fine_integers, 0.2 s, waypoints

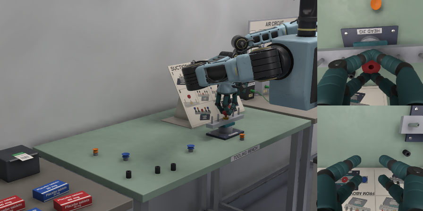R 476 -241 150, 0 0 -100, 0 100 0, 27, tips 19 -21 131, 19 22 131, -19 22 131, -19 -21 131. L 409 -59 101, 0 0 -100, 7 100 0, 0, tips 20 4 130, 19 -1 130, -19 -3 130, -19 4 130. Base. Camera -649 1492 602, 66 -71 -25, -73 -68 0
47569,-24053,15001,-2,-31395,-1,2658,1858,-2125,13123,1857,2153,13126,-1857,2153,13126,-1857,-2136,13123,40926,-5855,10138,1157,31389,23,0,2017,431,12963,1857,-117,12962,-1857,-275,12981,-1857,383,13036,0,0,0

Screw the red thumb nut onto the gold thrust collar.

47570,-23987,15016,-5,-31403,20,2699,1858,-2127,13120,1857,2187,13134,-1857,2187,13134,-1857,-2114,13135,40880,-5838,9740,1233,31362,-16,0,1879,-372,12575,1857,1259,12202,-1857,1105,12261,-1857,-1151,12221,-87,-70,7
